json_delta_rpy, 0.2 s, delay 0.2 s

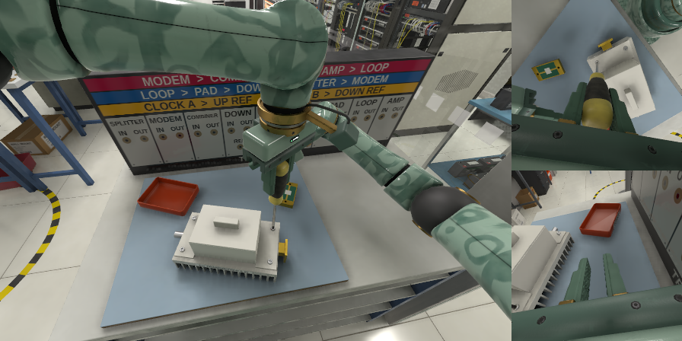R 568 -53 128, -8 88 -46, 100 10 0, 20. L 407 -78 218, 0 0 -100, -58 82 0, 29. Base. Head -7 44. Camera 161 -10 491, 71 -9 -70, -12 -99 0

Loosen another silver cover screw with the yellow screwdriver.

{"left": {"position": {"x": -0.5, "y": 0.0, "z": 0.1}, "rotation": {"roll": 0.1, "pitch": -0.5, "yaw": 22.9}, "grip": 0.00}}
